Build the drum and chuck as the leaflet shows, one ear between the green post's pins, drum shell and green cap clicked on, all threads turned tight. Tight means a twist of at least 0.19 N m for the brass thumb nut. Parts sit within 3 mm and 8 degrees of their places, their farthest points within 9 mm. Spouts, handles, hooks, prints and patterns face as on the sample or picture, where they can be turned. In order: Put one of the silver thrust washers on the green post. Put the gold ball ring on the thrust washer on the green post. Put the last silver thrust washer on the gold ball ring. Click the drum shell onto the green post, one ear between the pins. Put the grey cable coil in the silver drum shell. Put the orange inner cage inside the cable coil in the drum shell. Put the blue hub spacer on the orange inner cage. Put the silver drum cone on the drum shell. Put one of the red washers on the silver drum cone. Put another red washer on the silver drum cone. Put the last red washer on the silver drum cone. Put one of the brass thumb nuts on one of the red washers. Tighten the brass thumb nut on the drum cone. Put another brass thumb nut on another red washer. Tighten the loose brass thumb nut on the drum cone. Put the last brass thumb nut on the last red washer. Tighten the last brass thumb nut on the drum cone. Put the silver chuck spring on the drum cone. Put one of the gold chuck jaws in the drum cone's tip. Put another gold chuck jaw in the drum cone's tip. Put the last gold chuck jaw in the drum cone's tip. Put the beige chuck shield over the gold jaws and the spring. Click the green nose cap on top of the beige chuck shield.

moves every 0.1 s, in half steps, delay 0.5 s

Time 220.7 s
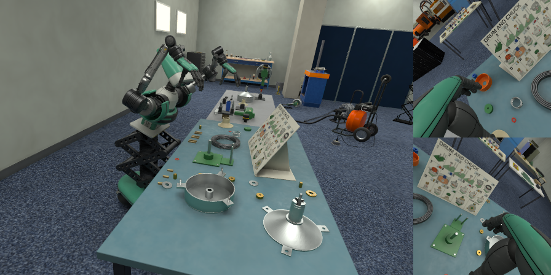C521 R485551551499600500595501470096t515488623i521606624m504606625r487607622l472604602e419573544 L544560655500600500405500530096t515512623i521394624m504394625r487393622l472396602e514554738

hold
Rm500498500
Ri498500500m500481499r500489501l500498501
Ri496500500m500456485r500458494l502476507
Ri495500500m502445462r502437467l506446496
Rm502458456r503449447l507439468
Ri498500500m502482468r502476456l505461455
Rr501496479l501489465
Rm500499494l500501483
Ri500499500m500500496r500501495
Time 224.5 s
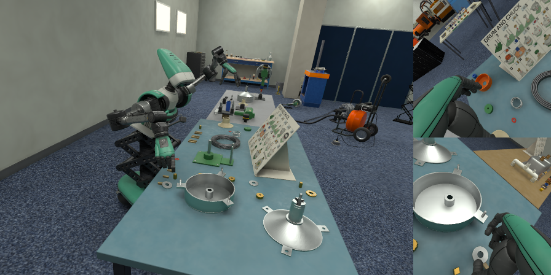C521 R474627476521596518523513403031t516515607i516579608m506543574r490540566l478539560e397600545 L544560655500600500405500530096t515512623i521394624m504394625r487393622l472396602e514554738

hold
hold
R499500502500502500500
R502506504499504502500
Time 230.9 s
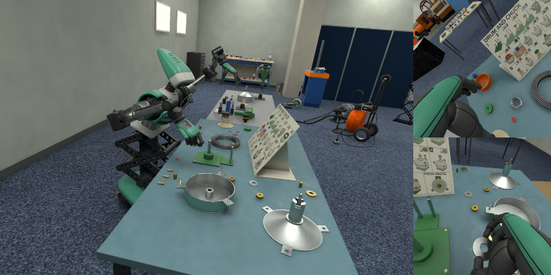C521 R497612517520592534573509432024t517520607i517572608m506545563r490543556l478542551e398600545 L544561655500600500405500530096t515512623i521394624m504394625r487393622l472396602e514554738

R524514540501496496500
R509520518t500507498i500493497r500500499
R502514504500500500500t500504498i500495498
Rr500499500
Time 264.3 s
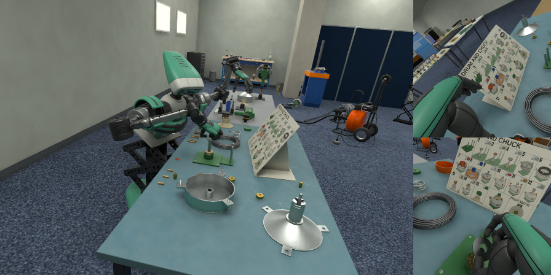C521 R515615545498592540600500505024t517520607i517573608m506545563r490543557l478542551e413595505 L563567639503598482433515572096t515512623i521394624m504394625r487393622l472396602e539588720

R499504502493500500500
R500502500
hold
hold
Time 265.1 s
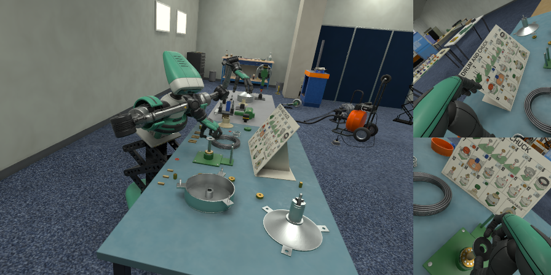C521 R515617546499599513600500505024t517520607i517573608m506544564r490543557l478541552e416591505 L563567639503598482433515572096t515512623i521394624m504394625r487393622l472396602e539588720

hold
hold
hold
R498502499511500502500
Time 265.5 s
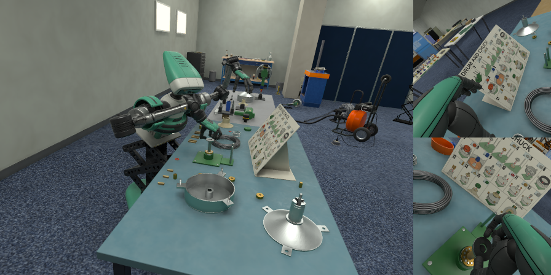C521 R515619545500599513600500505024t517520607i517573608m506544564r490543557l478541552e416592505 L563567639503598482433515572096t515512623i521394624m504394625r487393622l472396602e539588720

R499506497521500502500
R501508496526500501500
R501506496526500501500
R498506496526500501500
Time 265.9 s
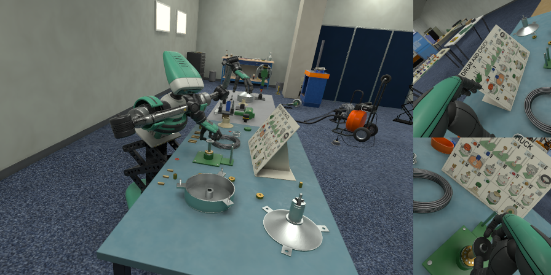C521 R515620545500599513600500505024t517520607i517573608m506544564r490543557l478541552e415592505 L563567639503598482433515572096t515512623i521394624m504394625r487393622l472396602e539588720

R498506496523500501500m500500501
R499512497516500501500
R500520500r500499500
R499528502500500500500t500504499i501496499
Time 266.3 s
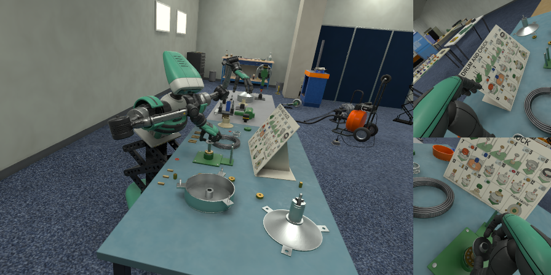C521 R515621546499596527600500505024t517520607i517573608m506544564r490543557l478541552e413594505 L563567639503598482433515572096t515512623i521394624m504394625r487393622l472396602e539588720

R499532502t500504499i500496499m500500499l501501500
R500528500t500503501i500496501m500499510r500498509l501498508
Rt501502501i500496501
Rt501502501i500496501
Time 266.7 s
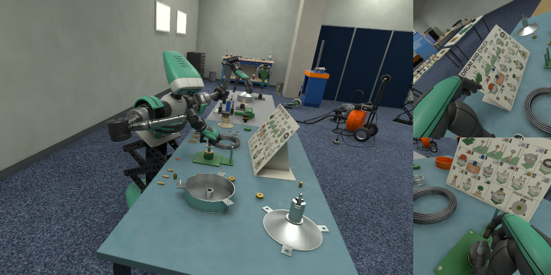C521 R515623545498591541600500505020t517522606i517570607m506544564r490543557l478541552e411597505 L563567639503598482433515572096t515512623i521394624m504394625r487393622l472396602e539588720

Rt501503500i501495500
R500500500i500498500
Rt499494500i499510500
Rt498488501i498518499
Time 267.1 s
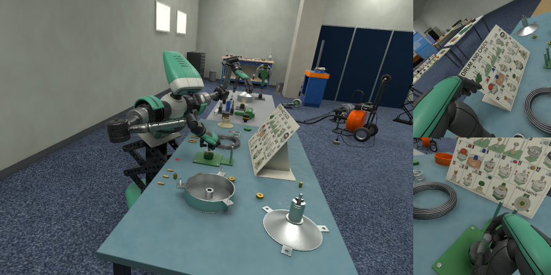C521 R514629546498591541600500505013t517526606i517565607m506543569r490541562l479540556e410598505 L563567639503598482433515572096t515512623i521394624m504394625r487393622l472396602e539588720

Rt498488502
Rt499492501i499508500
hold
hold
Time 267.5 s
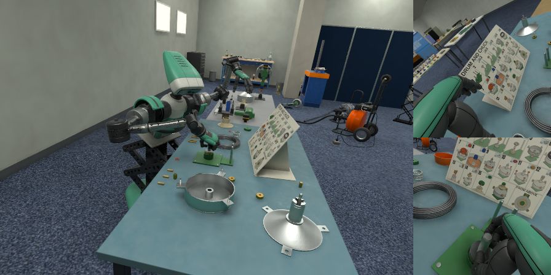C521 R514629545498591540600500505009t518529606i518562608m506543574r490540566l479539560e410598505 L563567639503598482433515572096t515512623i521394624m504394625r487393622l472396602e539588720

hold
hold
hold
R499482502
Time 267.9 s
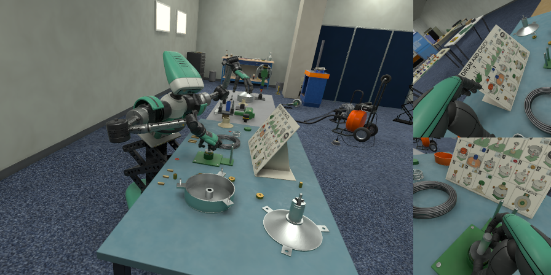C521 R514629545498591541600500505030t516517608i516579607m506543574r490540566l479539560e410598505 L563567639503598482433515572096t515512623i521394624m504394625r487393622l472396602e539588720

R499466502
R500452500
R500446500
R499438502
R499438502
R500458500
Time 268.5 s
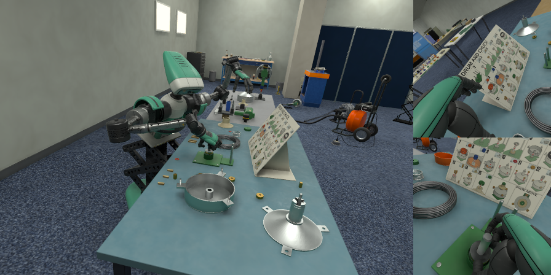C521 R514628546498591541600500505031t516515608i516579608m506543574r490540566l479539560e410598505 L563567639503598482433515572096t515512623i521394624m504394625r487393622l472396602e539588720

hold
hold
hold
Ri500500502
